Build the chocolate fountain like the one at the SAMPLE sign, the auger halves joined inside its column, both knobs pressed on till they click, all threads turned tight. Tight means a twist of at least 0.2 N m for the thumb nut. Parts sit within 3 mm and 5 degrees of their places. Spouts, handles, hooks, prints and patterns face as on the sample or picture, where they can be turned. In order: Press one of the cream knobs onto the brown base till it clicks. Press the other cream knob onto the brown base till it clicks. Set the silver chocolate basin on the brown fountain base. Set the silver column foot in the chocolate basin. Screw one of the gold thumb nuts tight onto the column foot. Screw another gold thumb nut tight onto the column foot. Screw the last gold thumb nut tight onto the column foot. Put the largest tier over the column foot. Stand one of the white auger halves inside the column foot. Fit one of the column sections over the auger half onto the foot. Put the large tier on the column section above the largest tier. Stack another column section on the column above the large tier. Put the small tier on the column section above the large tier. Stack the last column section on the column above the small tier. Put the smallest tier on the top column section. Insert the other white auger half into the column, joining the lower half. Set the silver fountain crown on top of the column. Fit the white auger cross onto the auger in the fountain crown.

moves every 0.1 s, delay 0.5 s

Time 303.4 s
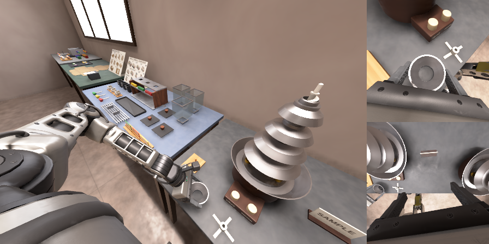C538 R611556264500600500586500448110e620513193 L518627304563577492487501401082e421552325 E531538

L520451505500495500500
L519451505500495500500
L518451504500495500500
Re500500499 L518451503500495500500e518474506
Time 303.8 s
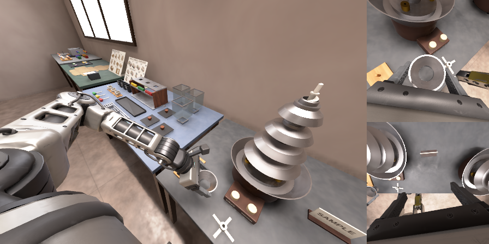C538 R611556264500600500586500448110e620513193 L525609307564577495493500400082e424543328 E531538

L518450503500495500500e520470504
L518450503500495500500
L518451502500495499500
L519451503500494499500
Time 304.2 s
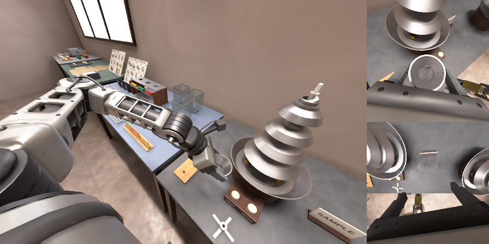C538 R611556264500600500586500448110e620513193 L534587309564577501501500400082e431534331 E531538

L521451504500494500500
L522452505500495500500e524472496
L524454506500495500500e525472494
L526455507500495499500
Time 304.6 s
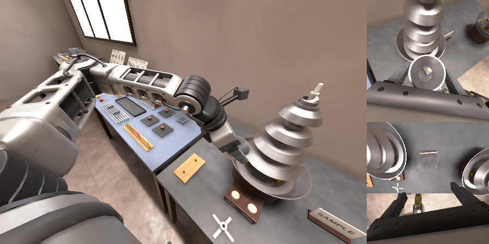C538 R611556264500600500586500448110e620513193 L542562311564577506509500400082e440522333 E531538

L529457508500495499500
L532459510500494500500
L535463512501494500500
L538466514501495499500
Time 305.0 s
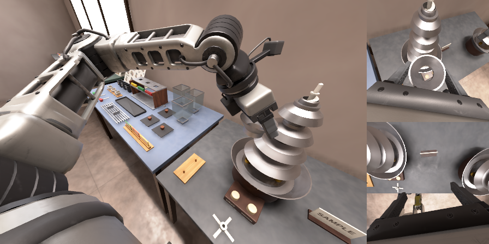C538 R611556264500600500586500449110e620513193 L551543312563577511517500401082e451510331 E531538

L541472517500494499500
L541481518500494499500
L534496515501495499500
L523508512501495499500
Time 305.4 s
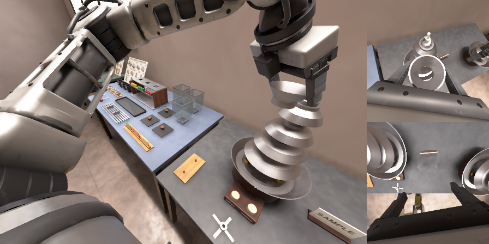C538 R611556264500600500586500448110e620513193 L564524316561577516525500403082e466501326 E531538

L511508507
L503503503
L500500501500500500500
hold
